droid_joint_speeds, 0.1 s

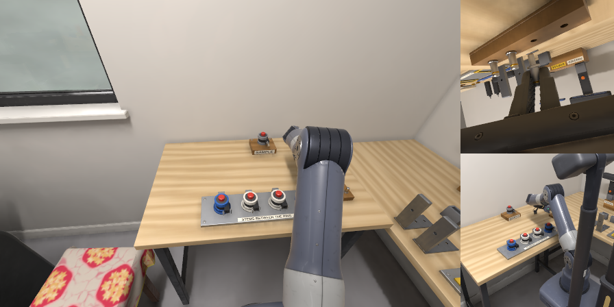R joints 15 53 59 -58 85 -66, 538 -328 69, -34 -79 -52, 92 -40 0, 10. Torso joints 366. Base. Camera 28 145 584, 78 -7 -62, -9 -100 0

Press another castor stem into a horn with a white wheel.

[0.05, -0.38, 0.11, 0.86, 0.26, 0.10, 1.00, 0.000, 0.000, 0.000, 0.00]
